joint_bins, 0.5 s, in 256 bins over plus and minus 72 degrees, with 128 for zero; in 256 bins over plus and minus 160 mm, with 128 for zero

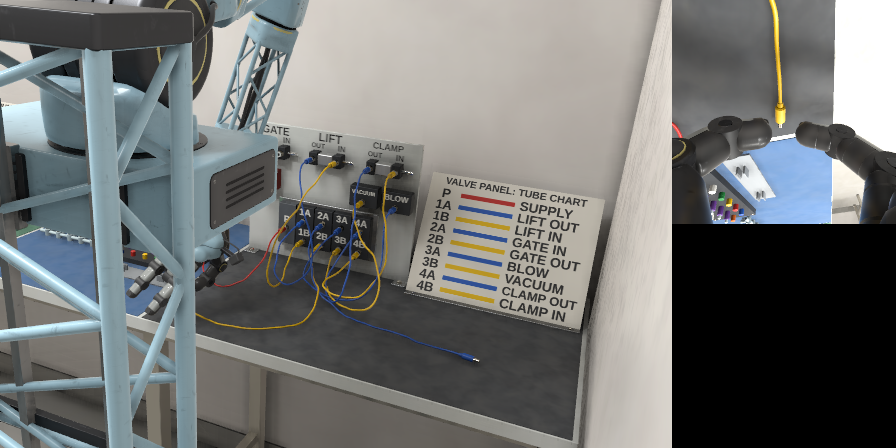R joints -3 69 20 112 -131 3 -25, 558 267 906, -1 29 -96, -96 25 9, 19, tips 0 -23 158, 30 124 157, 0 20 160, -30 124 157. Torso joints 828. Camera -487 -442 1528, 88 33 -34, 37 -93 6

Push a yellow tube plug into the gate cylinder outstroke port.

126 136 127 121 127 128 125 26 128 129 128 128 127 128 128 125 127 128 128 128 128
